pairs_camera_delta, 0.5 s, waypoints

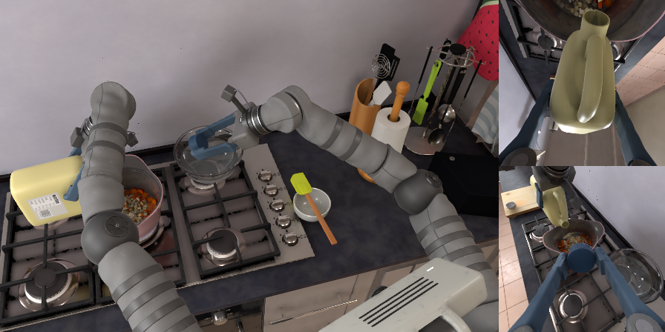R -114 -52 1088, -79 27 55, 13 -81 57, 43. L -438 35 1119, -56 69 46, 32 69 -65, 86. Camera 1122, 0 -68 -73

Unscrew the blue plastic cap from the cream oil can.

R: position x=+0 y=+0 z=+0 grip=-6 | L: position x=+9 y=-8 z=-5 rotation rx=-1.6 ry=-4.0 rz=+3.7 grip=-5
